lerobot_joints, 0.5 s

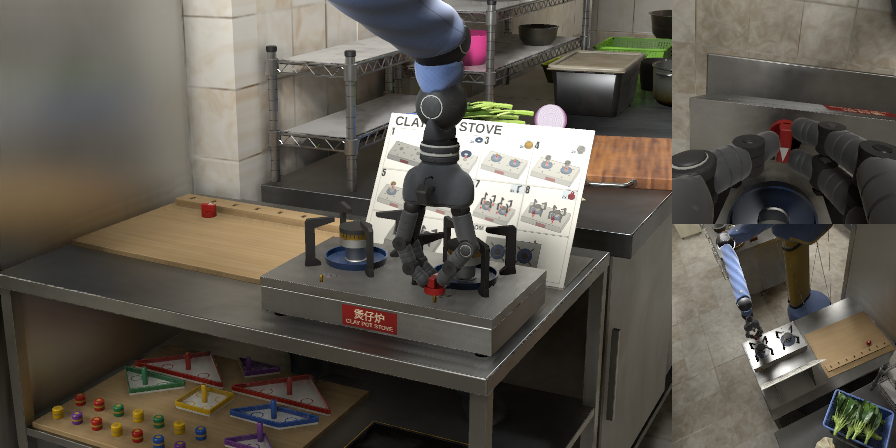R joints 89 110 -116 82 -65 4 -3, 206 -1000 902, -3 2 -100, 41 91 1, 6, tips 0 -14 176, 15 15 177, -15 14 177. Torso joints 863. Base. Camera -1323 -909 1450, 96 4 -29, 4 -100 -2
{"j1.pos": 88.6, "j2.pos": 110.0, "j3.pos": -116.0, "j4.pos": 81.6, "j5.pos": -65.2, "j6.pos": 4.3, "j7.pos": -3.1, "grip.pos": 4, "thumb_x.pos": 0.0, "thumb_y.pos": -14.5, "thumb_z.pos": 176.2, "index_x.pos": 15.2, "index_y.pos": 15.2, "index_z.pos": 177.3, "middle_x.pos": -15.2, "middle_y.pos": 13.6, "middle_z.pos": 177.5, "t1.pos": 863.4, "forward.pos": 0.0, "left.pos": 0.0, "turn_left.pos": 0.0}

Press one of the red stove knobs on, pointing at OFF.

{"j1.pos": 91.2, "j2.pos": 109.6, "j3.pos": -119.4, "j4.pos": 80.8, "j5.pos": -64.3, "j6.pos": 3.9, "j7.pos": -3.4, "grip.pos": 0, "thumb_x.pos": 0.0, "thumb_y.pos": 4.4, "thumb_z.pos": 167.3, "index_x.pos": 15.2, "index_y.pos": 1.4, "index_z.pos": 172.2, "middle_x.pos": -15.2, "middle_y.pos": -1.1, "middle_z.pos": 171.7, "t1.pos": 867.0, "forward.pos": 0.0, "left.pos": 0.0, "turn_left.pos": 0.0}
